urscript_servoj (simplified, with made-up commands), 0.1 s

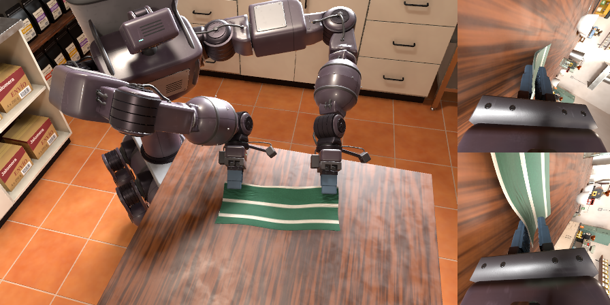R joints 137 19 -110 106 -109 99 -119, 610 55 27, 68 -47 -57, 46 -33 82, 18. L joints 97 86 -85 110 -125 17 -50, 758 263 31, 68 -47 -57, 46 -33 82, 10. Torso joints 127. Camera 1204 -226 850, -63 29 -72, 47 88 -6
right: servoj([2.3961, 0.3289, -1.9248, 1.8465, -1.9095, 1.7248, -2.0775])
right: rq_move(207)
left: servoj([1.7014, 1.5096, -1.4914, 1.9206, -2.1771, 0.2968, -0.8736])
left: rq_move(229)
set_torso([0.127])

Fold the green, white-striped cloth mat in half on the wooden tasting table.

right: servoj([2.3941, 0.3259, -1.9255, 1.8435, -1.9077, 1.7245, -2.0772])
left: servoj([1.7001, 1.5068, -1.4931, 1.9174, -2.1760, 0.2944, -0.8755])
left: rq_move(207)
